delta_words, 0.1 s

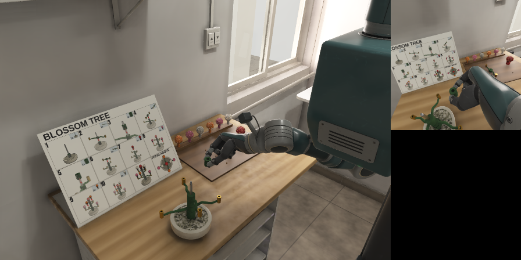R 44 516 715, -70 69 -16, -23 0 97, 8, tips 15 30 124, 16 61 126, 7 44 66, -10 41 59, -22 40 54. Camera 703, 0 50 87, 100 -1 0

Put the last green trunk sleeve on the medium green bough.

R left 22 up 11 near 40 ccw 3 close 8t501506498i501493498m500500500r500500500l500500500
